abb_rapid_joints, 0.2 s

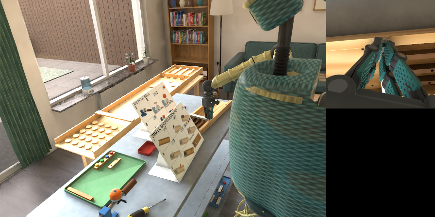R joints 121 80 32 105 88 62 -133, 580 -599 64, -1 1 -100, 41 91 0, 8. Torso joints 775. Base. Camera -88 845 928, 53 -72 -44, -82 -56 -8
MoveAbsJ [120.9,80.5,32.1,105.3,87.9,62.5,-133.3], vmax, fine, tool0;
g_MoveTo 7.5;
Set_torso [775.2];
Set_base [0.0,0.0,0.0];

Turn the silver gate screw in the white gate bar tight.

MoveAbsJ [121.4,81.3,31.7,105.5,87.2,63.0,-108.6], vmax, fine, tool0;
g_MoveTo 0.0;
